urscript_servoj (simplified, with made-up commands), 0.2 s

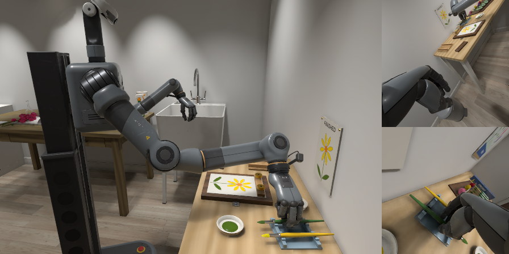R joints 31 28 -6 62 -6 -99 96, 586 -501 32, -3 2 -100, -16 -99 -1, 11, tips 16 33 124, 25 61 124, 6 59 125, -14 43 57. L joints 5 34 18 115 66 -98 -38, 491 362 140, 0 -1 -100, -64 77 -1, 14, tips 16 -31 124, 25 -62 125, 6 -62 125, -14 -62 121. Torso joints 665. Base. Camera 176 -990 487, 23 93 -28, 97 -24 -2
right: servoj([0.5345, 0.4879, -0.1057, 1.0846, -0.1104, -1.7279, 1.6685])
right: rq_move(227)
right: set_thumb([0.016, 0.033, 0.124])
right: set_index([0.025, 0.061, 0.124])
right: set_middle([0.006, 0.059, 0.125])
right: set_ring([-0.014, 0.043, 0.057])
left: servoj([0.0957, 0.5959, 0.3148, 2.0020, 1.1490, -1.7038, -0.6545])
left: rq_move(218)
left: set_thumb([0.016, -0.031, 0.124])
left: set_index([0.025, -0.062, 0.125])
left: set_middle([0.006, -0.062, 0.125])
left: set_ring([-0.014, -0.062, 0.121])
set_torso([0.665])
set_base([0.000, 0.000, 0.0000])

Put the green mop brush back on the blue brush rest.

right: rq_move(204)
right: set_thumb([0.016, 0.028, 0.123])
right: set_index([0.026, 0.066, 0.124])
right: set_middle([0.006, 0.066, 0.124])
right: set_ring([-0.014, 0.042, 0.058])
left: set_thumb([0.016, -0.032, 0.124])
left: set_index([0.024, -0.062, 0.125])
set_base([0.000, 0.000, -0.0003])
